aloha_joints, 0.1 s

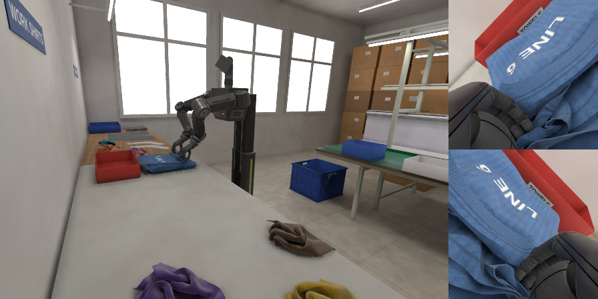R joints 66 51 -121 123 1 -68 108, 396 -177 68, 6 0 -100, 100 0 6, 18, tips 13 24 105, 18 55 106, 3 55 105, -11 55 102, -23 54 92. L joints 84 5 -137 111 25 -75 136, 399 3 68, 6 0 -100, -100 4 -6, 19, tips 12 -23 104, 18 -55 105, 3 -55 105, -11 -55 102, -23 -55 92. Torso joints 834. Base. Camera 932 1414 514, -50 -83 -24, -86 51 3
[1.462, 0.082, -2.400, 1.938, 0.432, -1.305, 2.368, 0.24, 0.012, -0.023, 0.104, 0.018, -0.055, 0.105, 0.003, -0.055, 0.105, -0.011, -0.055, 0.102, -0.023, -0.055, 0.092, 1.160, 0.896, -2.106, 2.155, 0.023, -1.179, 1.886, 0.22, 0.013, 0.024, 0.105, 0.018, 0.055, 0.106, 0.003, 0.055, 0.105, -0.011, 0.055, 0.102, -0.023, 0.054, 0.092, 0.834, 0.000, 0.000, 0.000]

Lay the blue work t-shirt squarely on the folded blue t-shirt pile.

[1.456, 0.147, -2.342, 1.966, 0.481, -1.218, 2.225, 0.34, 0.012, -0.021, 0.104, 0.018, -0.057, 0.105, 0.003, -0.061, 0.105, -0.011, -0.057, 0.102, -0.023, -0.059, 0.092, 1.217, 0.909, -2.129, 2.177, 0.159, -1.106, 1.781, 0.31, 0.013, 0.022, 0.105, 0.018, 0.057, 0.106, 0.003, 0.058, 0.105, -0.010, 0.061, 0.102, -0.023, 0.058, 0.092, 0.834, 0.000, 0.000, 0.000]
